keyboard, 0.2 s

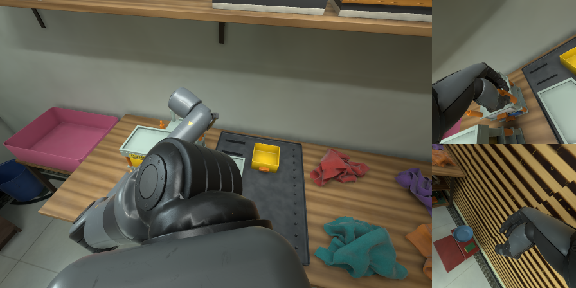R 420 414 -579, -1 100 3, 97 0 23, 28, tips 17 24 124, 25 69 125, 6 68 125, -13 41 67. L -62 523 601, 0 100 4, -9 4 -99, 8, tips 17 -36 122, 25 -61 124, 6 -60 124, -14 -43 56. Base. Head 80 45. Camera 750, 0 71 70, 100 0 0

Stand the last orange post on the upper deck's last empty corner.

R> x1 L> a18 f3 w12 q4 x8
